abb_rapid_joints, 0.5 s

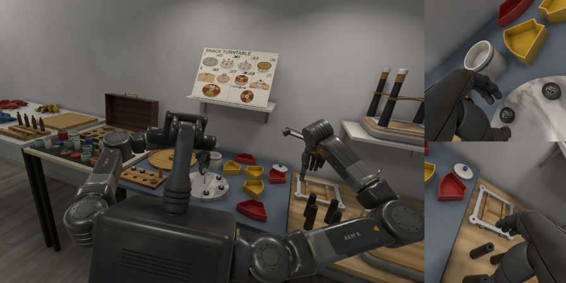R joints 145 69 -91 105 -101 97 -126, 540 -389 194, 0 0 -100, 92 -39 0, 96, tips 15 -12 123, 21 106 124, 4 106 125, -13 107 122, -28 104 102. L joints 124 22 -95 82 73 -68 54, 687 45 60, 1 0 -100, -98 18 -1, 44, tips 15 -15 125, 24 -74 126, 6 -74 126, -10 -41 60, -22 -41 54. Torso joints 80. Base. Camera -282 -138 594, 92 14 -37, 18 -98 8
T_ROB_R: MoveAbsJ [145.4,68.9,-91.1,104.8,-101.4,97.0,-125.9], vmax, fine, tool0;
T_ROB_R: g_MoveTo 96.0;
T_ROB_R: Set_thumb [15.0,-12.0,123.1];
T_ROB_R: Set_index [21.1,105.6,124.2];
T_ROB_R: Set_middle [4.0,106.3,125.3];
T_ROB_R: Set_ring [-12.5,106.7,121.6];
T_ROB_R: Set_little [-28.1,104.4,102.2];
T_ROB_L: MoveAbsJ [123.7,22.4,-94.7,81.9,72.5,-68.3,54.1], vmax, fine, tool0;
T_ROB_L: g_MoveTo 44.0;
T_ROB_L: Set_thumb [15.0,-15.2,124.7];
T_ROB_L: Set_index [24.3,-74.1,125.8];
T_ROB_L: Set_middle [6.0,-74.1,125.6];
T_ROB_L: Set_ring [-10.4,-41.1,59.8];
T_ROB_L: Set_little [-22.1,-40.7,53.5];
Set_torso [79.9];
Set_base [0.0,0.0,0.0];

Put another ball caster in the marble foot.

T_ROB_R: MoveAbsJ [145.7,68.9,-90.9,104.7,-101.3,97.2,-126.0], vmax, fine, tool0;
T_ROB_R: Set_thumb [14.9,-12.0,123.1];
T_ROB_L: MoveAbsJ [128.4,37.9,-93.8,90.8,78.0,-69.8,46.2], vmax, fine, tool0;
T_ROB_L: g_MoveTo 55.0;
T_ROB_L: Set_thumb [15.0,-11.9,124.7];
T_ROB_L: Set_index [23.8,-81.7,125.8];
T_ROB_L: Set_middle [6.0,-81.7,125.6];
T_ROB_L: Set_ring [-10.4,-41.3,64.1];
T_ROB_L: Set_little [-21.5,-39.6,58.6];
Set_torso [78.5];
Set_base [0.0,-0.2,0.0];
